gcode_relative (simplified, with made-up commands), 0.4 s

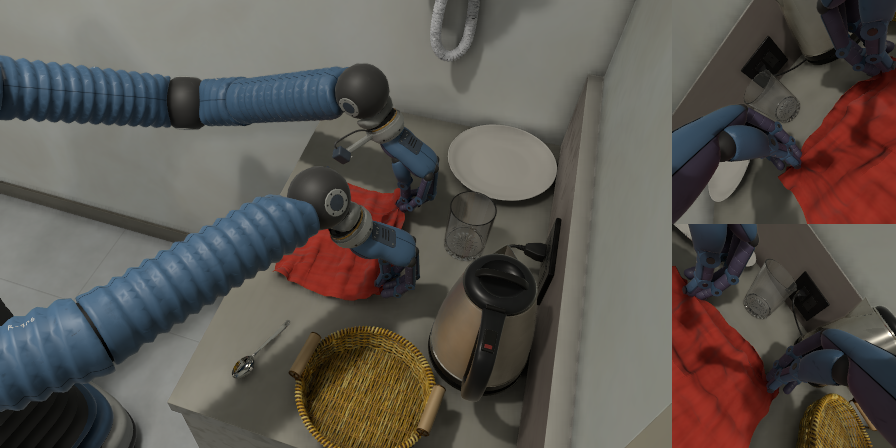R 816 447 802, 1 1 -100, 91 42 1, 0, tips 14 33 144, 23 43 143, 6 45 142, -11 42 138. L 774 618 801, -2 0 -100, -99 -12 2, 0, tips 14 -33 144, 23 -41 142, 6 -42 142, -11 -41 137. Camera 1013 -76 1613, -31 56 -77, 88 48 -1

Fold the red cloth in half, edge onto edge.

T1 G91 G1 X-2.5 Y-0.3 Z7.2 A-0.1 B-0.3 C0.0 S0.0
T2 G91 G1 X-3.0 Y-0.3 Z7.2 A0.1 B-0.4 C-0.1 S0.0
